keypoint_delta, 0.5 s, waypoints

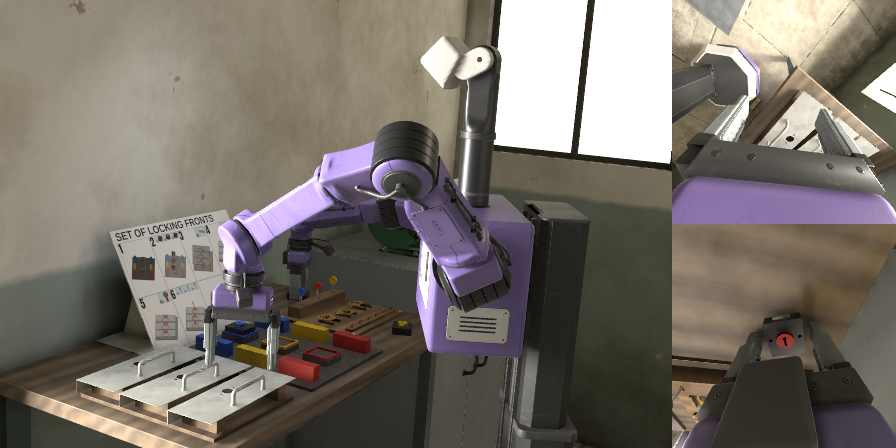R -69 655 2358, 0 100 0, 19 0 98, 70. L -131 509 1391, 0 100 0, -100 0 7, 94. Base. Camera 667, 1 19 98, 100 -6 0

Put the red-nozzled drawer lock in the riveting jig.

R500502500508499539492499461 L500500499500500501500501503 B500500500
